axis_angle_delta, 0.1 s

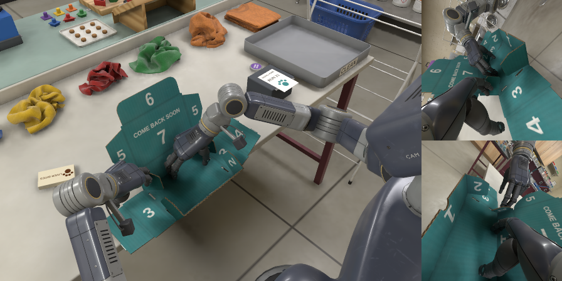R 543 -18 817, 14 -3 -99, 32 95 2, 82, tips 13 -1 124, 23 95 125, 7 96 126, -10 41 65, -21 40 58. L 566 160 846, 38 -9 -92, -5 99 -12, 74, tips 15 -3 124, 24 -95 124, 6 -89 126, -10 -40 66, -21 -39 59. Base. Camera 37 407 1555, 51 -51 -69, -71 -70 0

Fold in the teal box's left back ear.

right position: 0.0 -0.2 -1.0; rotation: -0.64 0.77 -0.03 0.6; gripper: 8.1; thumb: 0.2 0.0 0.0; index: 0.1 0.0 0.0; middle: 0.0 0.0 0.0; ring: 0.0 0.0 0.0; little: 0.0 0.0 -0.1
left position: -0.2 -2.0 -0.9; rotation: 0.92 0.36 0.18 1.3; gripper: 7.4; thumb: 0.0 0.1 0.0; index: 0.0 0.4 0.1; middle: 0.0 -0.2 0.0; ring: 0.0 0.0 0.0; little: 0.0 0.0 0.0
base: 0.0 0.0 0.0
